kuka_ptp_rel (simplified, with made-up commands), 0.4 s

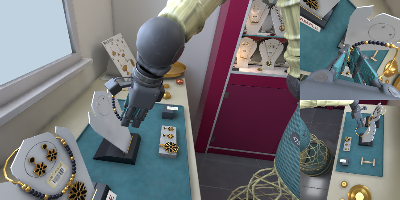R joints 148 -2 40 101 -49 -56 49, 714 82 183, 30 -21 -93, 23 -93 29, 12. Torso joints 494. Base. Camera 624 441 457, 9 -86 -50, -99 -13 4

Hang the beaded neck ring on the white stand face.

PTP_REL {A1 0.01, A2 3.67, A3 1.86, A4 1.47, A5 -6.10, A6 0.53, A7 -13.35}
GRIP(0.0)
